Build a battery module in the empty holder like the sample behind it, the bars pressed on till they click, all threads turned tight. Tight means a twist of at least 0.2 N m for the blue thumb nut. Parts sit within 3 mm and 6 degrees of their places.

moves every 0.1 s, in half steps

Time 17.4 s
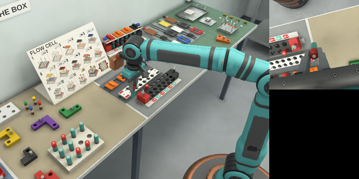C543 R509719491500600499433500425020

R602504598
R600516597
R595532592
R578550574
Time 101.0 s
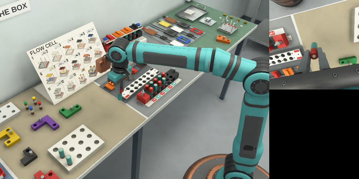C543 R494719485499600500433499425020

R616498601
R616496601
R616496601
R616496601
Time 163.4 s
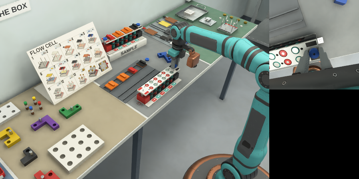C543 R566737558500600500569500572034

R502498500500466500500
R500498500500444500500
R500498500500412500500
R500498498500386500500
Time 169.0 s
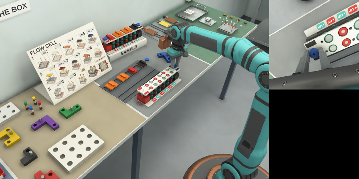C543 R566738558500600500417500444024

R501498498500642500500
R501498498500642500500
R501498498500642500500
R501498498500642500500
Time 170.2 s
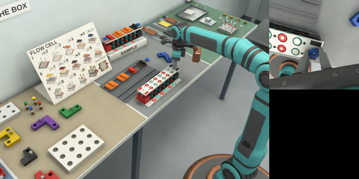C543 R566738558500600500532500595024

R501498498500600500500
R501498498500572500500
R501498498500548500500
R501498498500526500500
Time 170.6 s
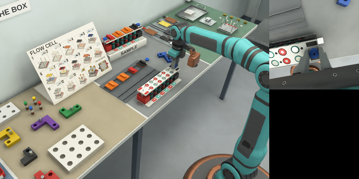C543 R566738558500600500565500576024

R502498500500512500500
hold
hold
hold
R501498498500496500510
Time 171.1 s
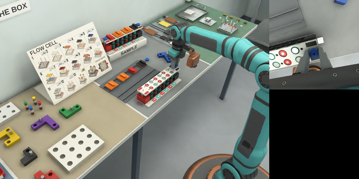C543 R566738558500600500569500572024

R501498498500488500509
R501498498500468500500
R500496498500444500500
R500496500500412500500
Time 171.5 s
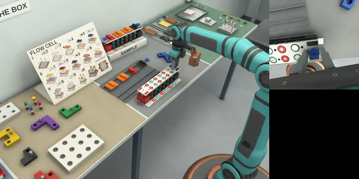C543 R566738558500600500554500584033

R500496500500386500500
R502498500500368500500
R501498498500360500500
R501498498500358500500
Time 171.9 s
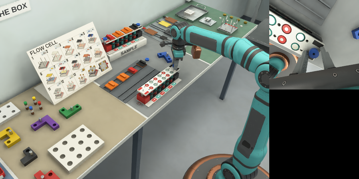C543 R566738558500600500484500599033

R501498498500358502500
R501498498500358502500
R501498498500358502500
R501498498502358500500
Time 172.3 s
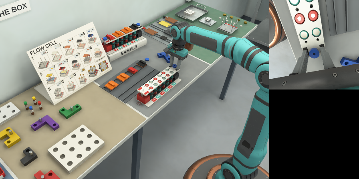C543 R566738558500600499424500565033

R500498498502358500500
R500498498500358500500
R502498500500358500500
R502498500500358502500
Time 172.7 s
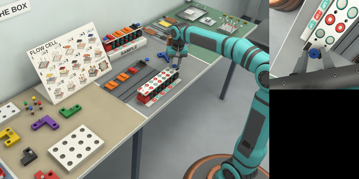C543 R566738558501600500400501491033

R502496500500360502500
R501496498500360502500
R501498498500358500500
R501498498500358500500
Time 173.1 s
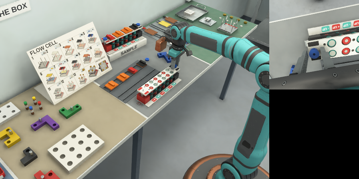C543 R566738558500600500445500416033

R500498500500358500500
R500498500500358500500
R500498500500358500500
R501498498500358500500
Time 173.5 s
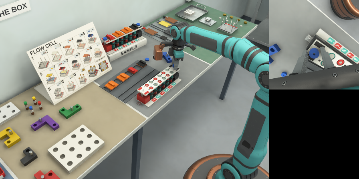C543 R566738558500600500522500402033

R501498498500358500500
R501498498500358500500
R502498500500358500500
R500498500500358500500
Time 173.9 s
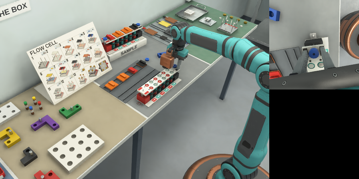C543 R566738558500600500585501448033

R500496500500362498500
R500496500500380498500
R501498498500400498500
R501498498500428500500
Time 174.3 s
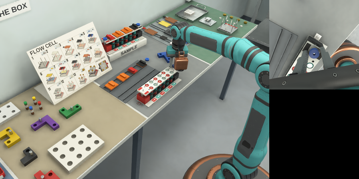C543 R566738558500600500599500512033

R501498498500452500500
R501498498500474500500
hold
hold
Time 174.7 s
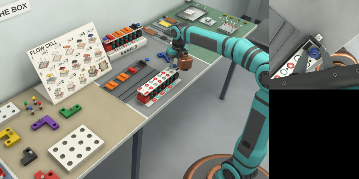C543 R566738558500600500596500528033

hold
hold
R500496500500504500480
R500496500500512500500
R502496500500532500500
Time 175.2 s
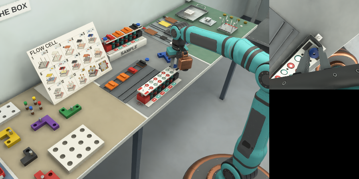C543 R566738558500600500596500527023

R502496500500556500500
R502496500500590500500
R502496500500616500500
R502498500500632502500
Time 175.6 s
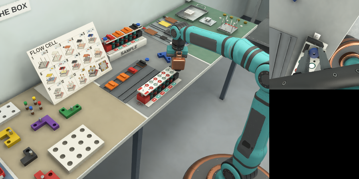C543 R566738558500600500599499484023

R502498500500634502500
R502496500500612502500
R502496500500586500500
R502496500500564500500
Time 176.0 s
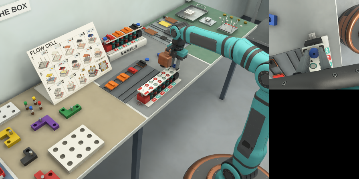C543 R566738558500600499569499428023

R502496500502552500500
R502496500502548500500
R502496500502552500500
R502496500502578500500
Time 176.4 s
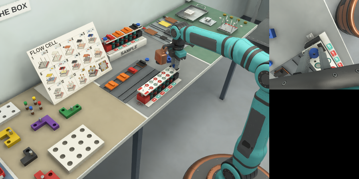C543 R566738558500600499545499411023

R502496500502606500500
R502496500502628500500
R502496500502632500500
R502496500502612500500
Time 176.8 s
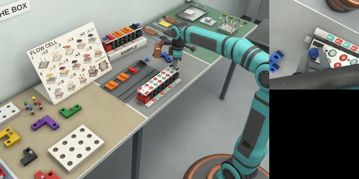C543 R566738558500600500483500401023

R502496500500584500500
R501496498500562500500
R501496498500550500500
R501496498500548500500
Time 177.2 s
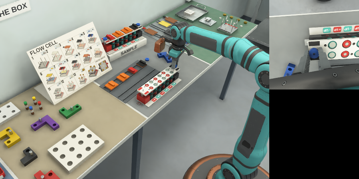C543 R566738558500600500443500418023

R501496498500552500500
R501496498500576500500
R501496498500604500500
R501496498500626500500
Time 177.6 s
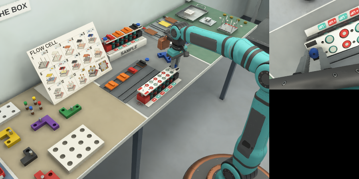C543 R566738558500600500416500446023

R501496498500632500500
R501496498500612500500
R501496498500584500500
R501496498500562500500
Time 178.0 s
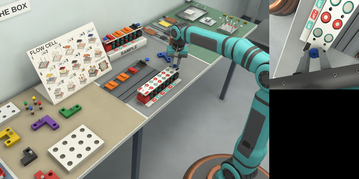C543 R566738558500600500400500508023

R501496498500550500500
R501496498500548500500
R501496498500552500500
R501496498500576500500
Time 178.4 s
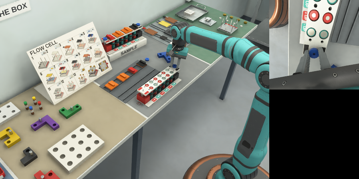C543 R566738558500600500407500536023

R501496498500604500500
R501496498500626500500
R501496498500632500500
R501496498500612500500
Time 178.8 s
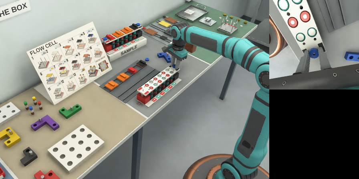C543 R566738558500600500438499579023

R501496498498584500500
R500496498498562500500
R500496498498550500500
R500496498500548500500
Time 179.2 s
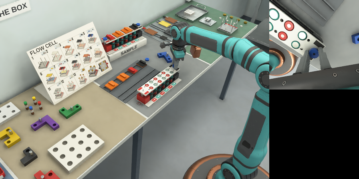C543 R566738558500600500482500598023

R500496498500552500500
R500496498500576500500
R501496498500602500500
R501496498498608500500
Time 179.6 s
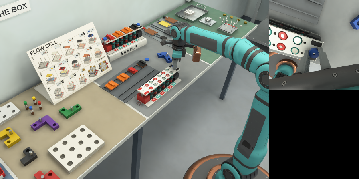C543 R566738558500600501517499599023

R500496498498596500500
R500496498498570500500
R500496500498548500500
hold
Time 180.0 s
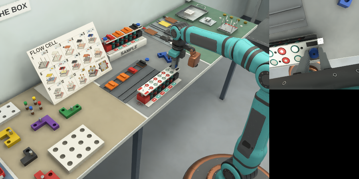C543 R566738558500600500565500576023

R500496500500512500500
hold
hold
hold
R501498498500500500500
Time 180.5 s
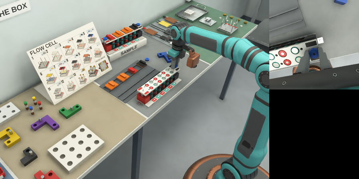C543 R566738558501600500570500572023

hold
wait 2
R500496500500494500510
R500496500500486502500
R500496500500466502500
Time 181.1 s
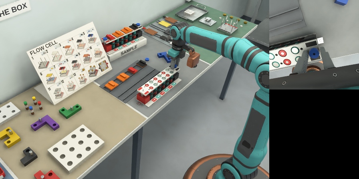C543 R566738558500600500568500573033

R501498498500444500500
R501498498500412500500
R501498498500386500500
R501498498500368500500
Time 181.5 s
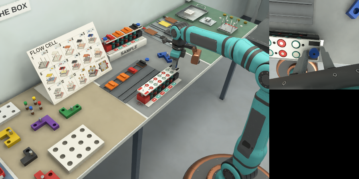C543 R566738558500600500540500592033

R502498500500362500500
R502498500500358500500
R500498500500358500500
R500496498500358500500
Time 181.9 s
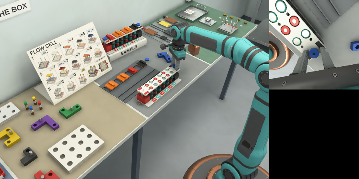C543 R566738558500600500455500589033

R501496498500358500500
R501496498500358502500
R501498498500358502500
R501498498500358502500
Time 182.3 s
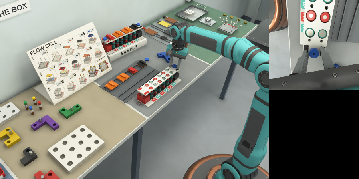C543 R566738558500600499405500530033

R501498498502358501500
R501498498502360500500
R501498498500360500500
R500498500500358500500
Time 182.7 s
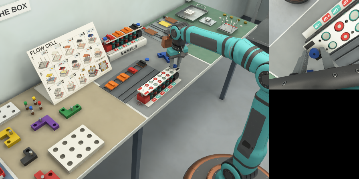C543 R566738558500600500412500453033

R500498500500358500500
R502498500500358502500
R501498498500358500500
R501498498500358500500
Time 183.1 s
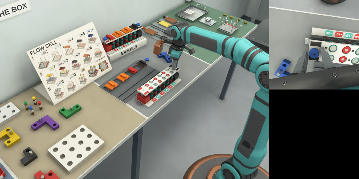C543 R566738558500600500473500404033

R500498500500358500500
R500496500498358500500
R502496500498358500500
R501498498500358500500
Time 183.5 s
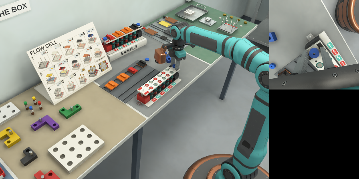C543 R566738558500600500550500414033

R501498498500360500500
R501498498500360500500
R500498500500362500500
R500498500500378500500
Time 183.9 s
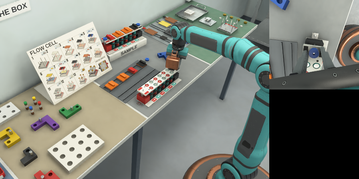C543 R566738558500600500597500475033

R500498500500400500500
R501498498500428500500
R501498498500452500500
R501498498500474500500
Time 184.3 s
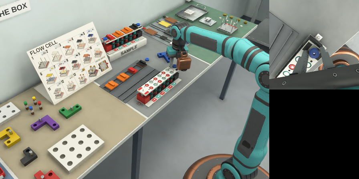C543 R566738558499600500597501523033

hold
hold
hold
hold
R501496498500504500481
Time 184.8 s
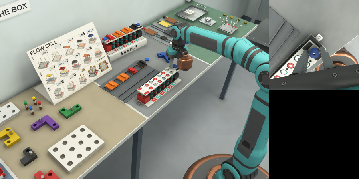C543 R566738558500600500596500528033

R501496498500512500500
R502498500500532500500
R502498500500556500500
R502498500500588500500
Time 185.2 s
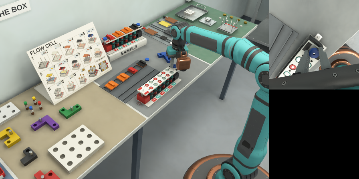C543 R566738558500600500599500513024

R502498500500610500500
R502498500500602500500
R502498500500580500500
R502498500500560500500
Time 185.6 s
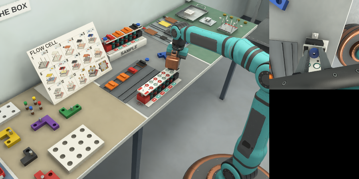C543 R566738558499600500591500460024

R502496500500550500500
R502496500500548500500
R502496500500552498500
R502496500500576498500
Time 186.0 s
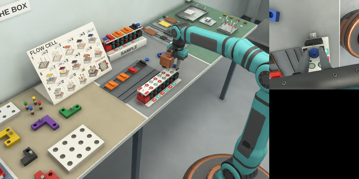C543 R566738558499600500576501435024

R502496500500600498500
R502496500500598500500
R502496500500580500500
R502496500500560500500
